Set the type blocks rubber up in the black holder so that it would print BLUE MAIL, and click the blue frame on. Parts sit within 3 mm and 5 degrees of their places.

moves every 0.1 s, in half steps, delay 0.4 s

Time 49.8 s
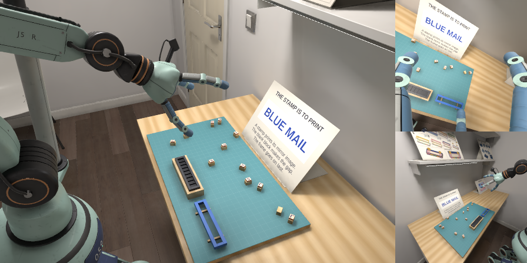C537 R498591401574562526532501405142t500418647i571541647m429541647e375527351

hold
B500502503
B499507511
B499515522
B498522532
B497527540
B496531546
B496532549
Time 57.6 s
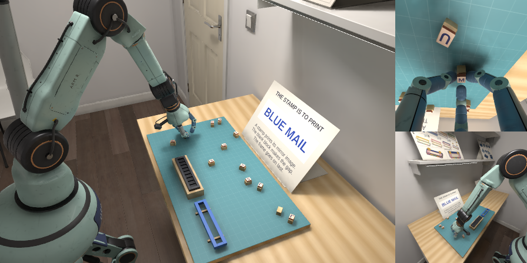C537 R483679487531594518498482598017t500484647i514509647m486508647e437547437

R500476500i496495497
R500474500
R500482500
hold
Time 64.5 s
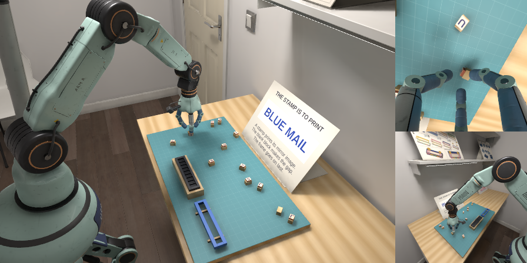C537 R487673488500600500485500599033t500476646i521512646m479512646e443553439

R500502500500498500500
R501510498500494500500
R501518498501492498500
R500524500501494498500
R500526500
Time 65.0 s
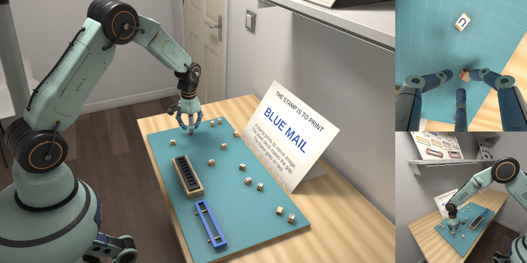C537 R486674488500600500485500599033t500476646i521512646m479512646e443553439

R500522500
R500514500
R500506500
hold
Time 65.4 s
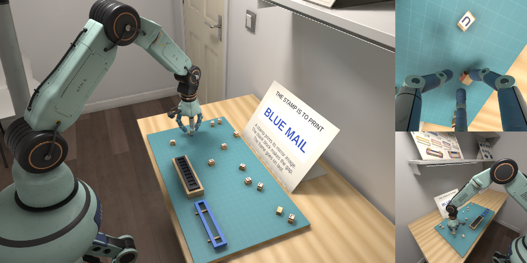C537 R487678488501600501480499598033t500476646i521512646m479512646e444555440

hold
Rt500505500i496498500m504498500
hold
Rm504498500
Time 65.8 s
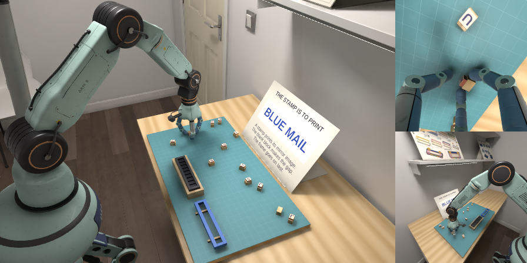C537 R487681488501600501480499598033t500476646i521512646m479512646e445557441

Rm502499499
Rt500503499i495497498m505497498
hold
Rt500504499i494497498m506497498
Rt500502499
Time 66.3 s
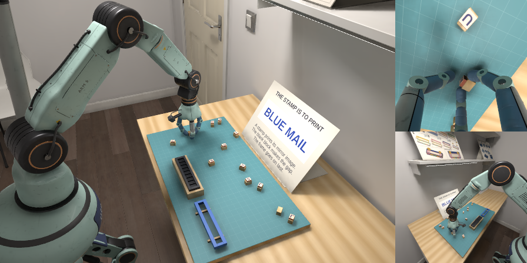C537 R487681488501600501480499598025t500480646i518510646m482511647e445557441

R500496500
R500488500i495499498
R500480500
R500474500
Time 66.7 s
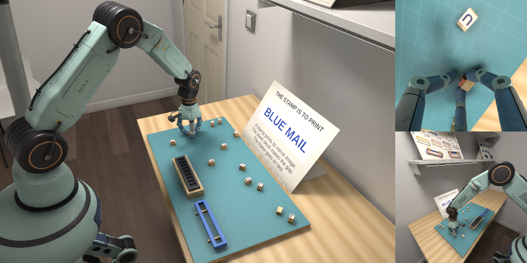C537 R487681488501600501480499598021t500483646i517508646m483509646e445557441

R500478500
R500488500
hold
hold
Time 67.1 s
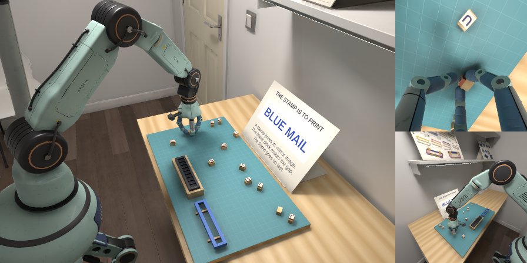C537 R487679488501600501480499598020t500485645i517508646m483508646e445555441

hold
R500500500498500499500
R500498500494500499500
R496496500485498498500
R494496499477500496500
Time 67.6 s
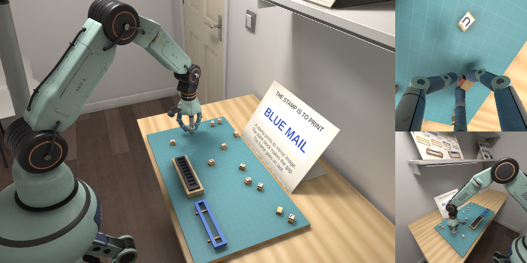C537 R487676488501600501480499598020t500485645i517507646m483508646e444554440

R491498499469500493500
R491500499461500491500
R491500499457500490500
R492500498457500490500
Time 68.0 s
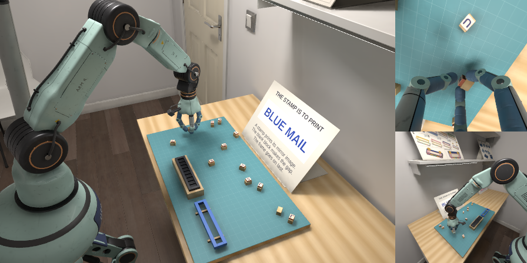C537 R486675487502600495479505598020t500485645i517507646m483508646e443554441

R492502498458500491500
R491502499458500491500
R489504498457500490500
R489504498457500490500
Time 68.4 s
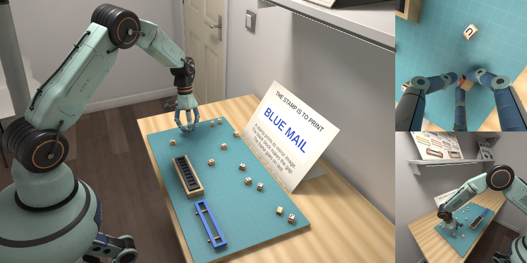C537 R484675486507595469481532593020t500484645i517507646m483508646e442561450

R490504497457500490500
R490504497458500491500
R490506497458500491500
R492506498461500491500
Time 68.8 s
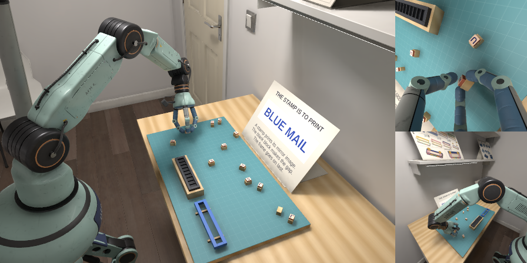C537 R483675485512580441484560578020t500484645i517507646m483508646e440573461

R494510499469498493500
R495512497479498497500
R498510496489500498500
R501506498
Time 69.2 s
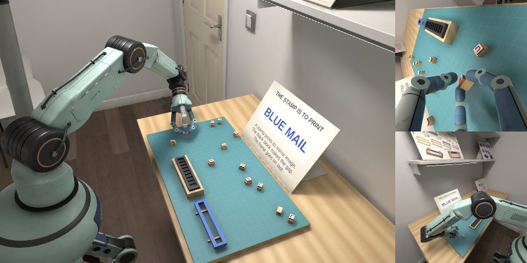C537 R481675484517557419489582556020t500484645i517507646m483508646e439590470

R501504498498500499500
R500502500
hold
hold
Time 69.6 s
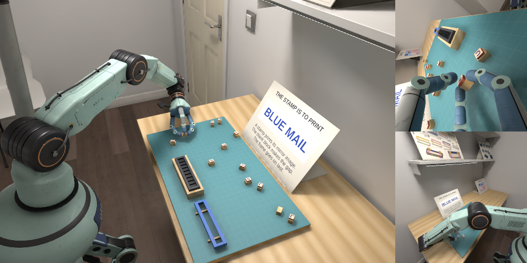C537 R480676483519542411492591541020t500484645i517507646m483508646e437601473

R498508499501500503500
R497514501
R498512503
R499506506
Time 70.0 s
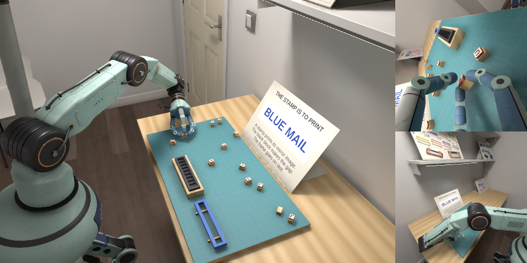C537 R480677483519541411492591541020t500484645i517507646m483508646e437602474

R499504506
R499504506
hold
Rm505499498
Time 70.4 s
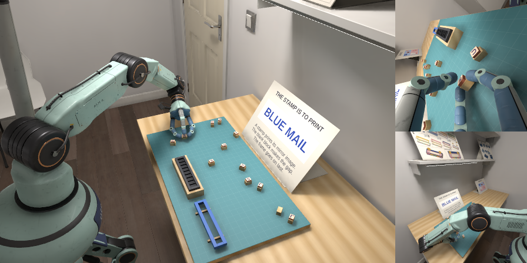C537 R479679483518542411491591541020t500484645i517507646m483508646e437604474

Rt500498501i497501499m503500499
Rt500494501i501503500m499503500
Rt500492502i504504501m496504501
Rt500493501i504504500
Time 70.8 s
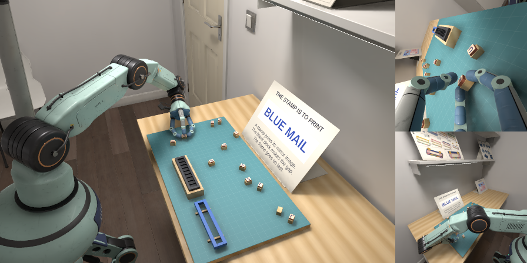C537 R479679485518542411491591541020t500484645i517507646m483508646e437605474

Rm497503501
Rm499501500
hold
R500498500
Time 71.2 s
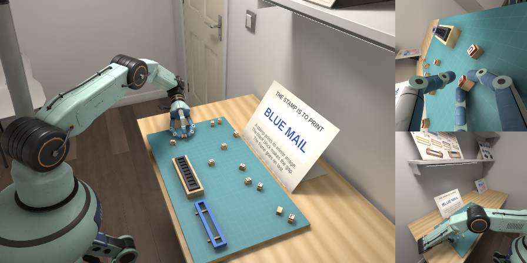C537 R479679484518542411491591541026t500479646i518510646m481510646e437605474

R500490500
R500480500
R500472500
R500468500
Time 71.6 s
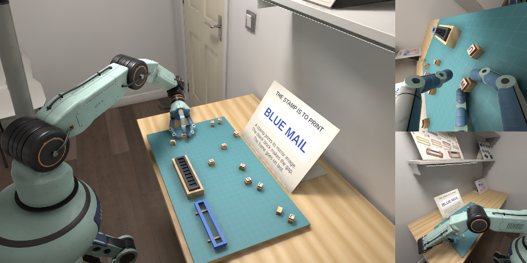C537 R479679484518542411491591541033t500476646i521512646m479512647e437605474

R500472500
R499478502
R499488502
R500496500
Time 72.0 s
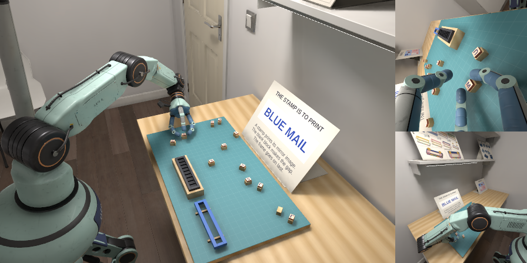C537 R479675484519542411491591541033t500476646i522512646m479512647e437602474

hold
hold
R500500500503502499500t500504500i497498500m503498500
R500500500505502499500
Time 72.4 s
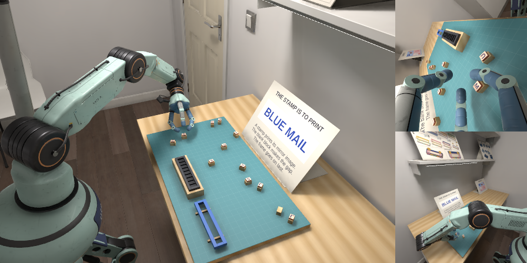C537 R479671485519542411491591541033t500476646i522512646m479512647e437598473

R501498498513500494500i497498500
R501498498522500490500t500503499i497498499m504498498
R501496498533502487500t500501500i499500500m501500500
R501498498539504486500t500500501
R501496498542506485500t500499501i500500501
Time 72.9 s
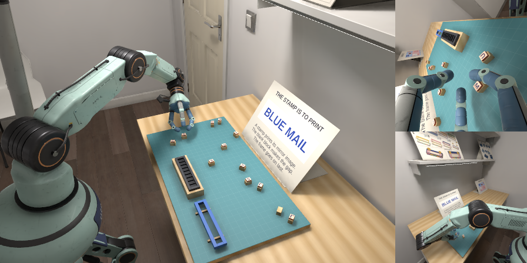C537 R479671485518543412492590543029t500478647i520511646m481511647e437597473

R501496498543506486500
R501496498544506489500
R502498497544506489500
R502498497544508489500
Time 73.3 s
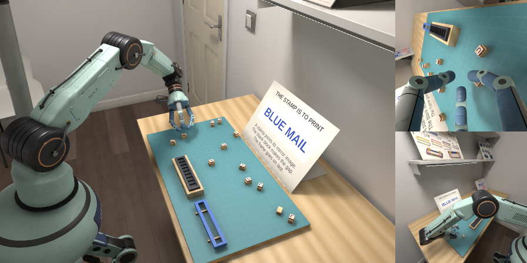C537 R479671484522560423501579562025t500480646i518510646m483510646e436582468

R502498497544508489500
R502498497543508491500
R502498497542510492500
R501498498544510493500
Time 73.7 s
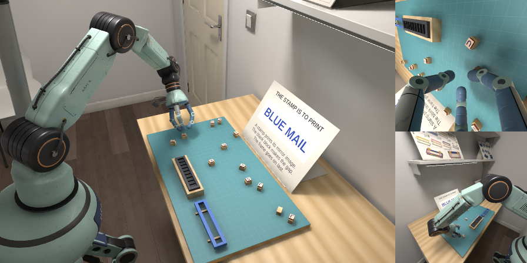C537 R480671485526579445511554583025t500480647i518510647m482510647e435566459

R502500497544510493500
R502500497544510493500
R502500497540508496500
R501504498532506498500
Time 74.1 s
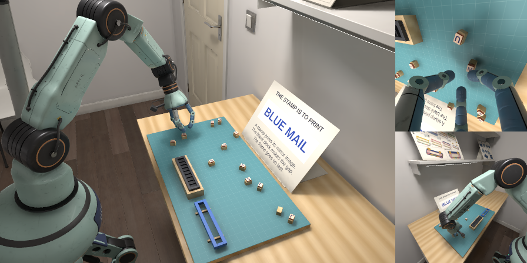C537 R480671485530591471520524595025t500479647i518510647m483510647e433553448

R501508498522504499500
R500508500512502500500
R500506500
hold
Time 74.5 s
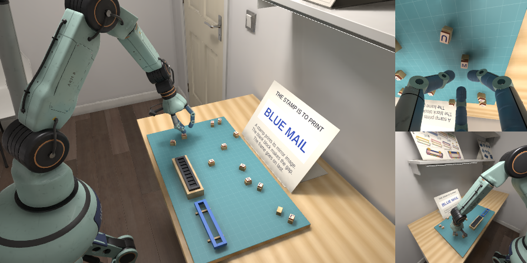C537 R481671485533594498528492596025t500479647i518510647m483510647e432545438

hold
hold
R500510500
R500520500
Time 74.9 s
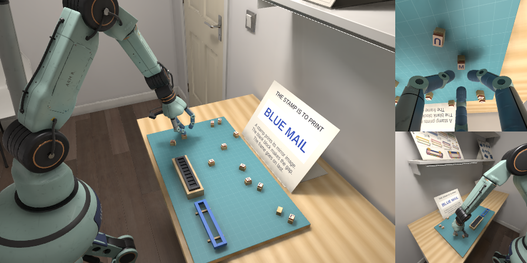C537 R481672485534594507529482594025t500479647i518510647m483510647e432544436

R500526500501500498500
R500526500
R500522500
R500514500
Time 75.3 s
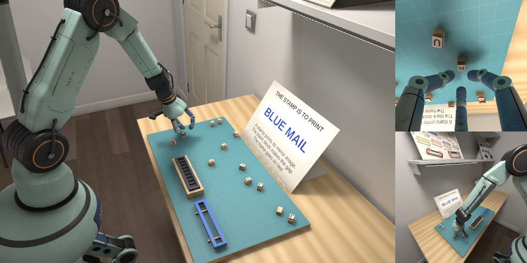C537 R481674485534594507530482594025t500479647i518510647m483510647e433544437

R500508500
hold
R500500500
Rt500506500i495498500m504497500
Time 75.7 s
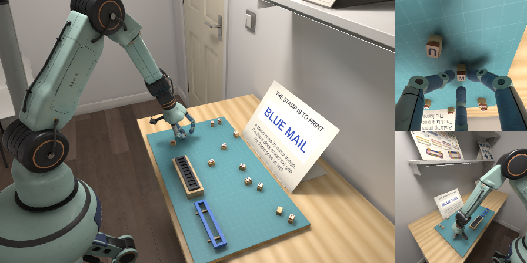C537 R481679485534594507529482594025t500479647i518510647m483510647e435547440

hold
Ri495497500m504497500
Rt500504498i496497498m504498498
R500498500t500505497i494496497m506497497
R500492500
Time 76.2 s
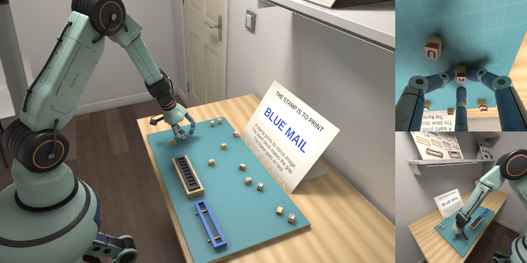C537 R481680485535594508529482594024t500480647i517510647m483510647e435548440

R500484500t500505498i495496497
R500476500i496495498
R500474500m501499500
R500484500i496494498
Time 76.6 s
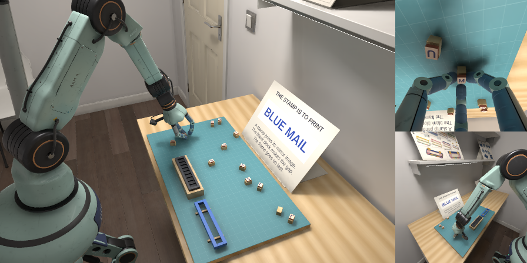C537 R481679485535594508529482594013t500485646i513509646m488507645e435548440

R500494500
hold
hold
R500488500
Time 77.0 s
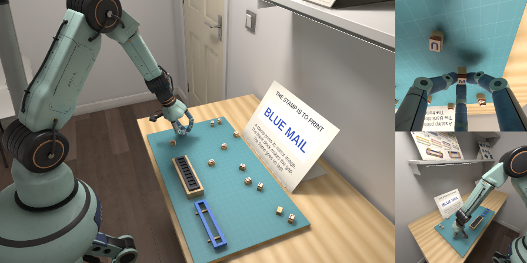C537 R481675485535594508529481594010t500486646i512509646m492505644e433545438

R500476500
R499466497503502502500
R501462494508508507500t500503499i497494497
R501472482518522513500
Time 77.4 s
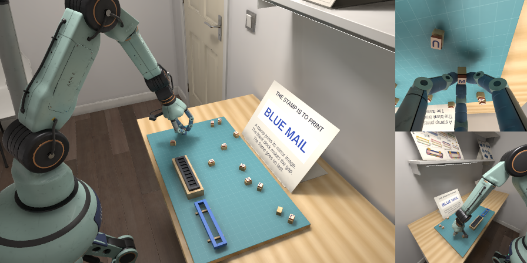C537 R481674485535594508529482594010t500486646i512509647m492505644e433545437

R501484471526538518500m499500500
R502494457530556520500i497495498
R501498447532570521500
R502500445531576519500
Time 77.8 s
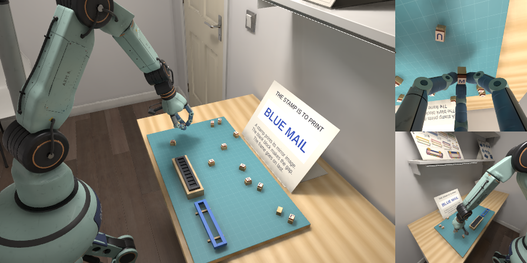C537 R481666484532594510535478591010t500486647i512508646m492505644e431541433

R501500444526580515500
R501500444520582517500t500505498i496494497m501500500
R501500444519582516500
R501502444517580515500
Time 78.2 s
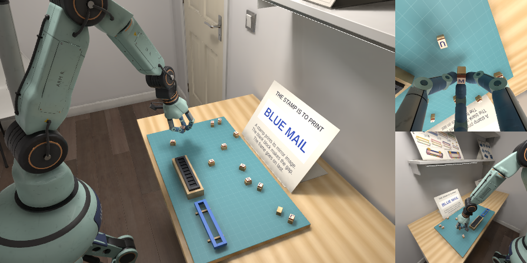C537 R481665475525595520573468560011t500485647i513508646m491505644e430537424

R501500447517580515500
R501500447517580515500
R501500444517580515500
R502498445518582513500t500504498i497495498m499500500
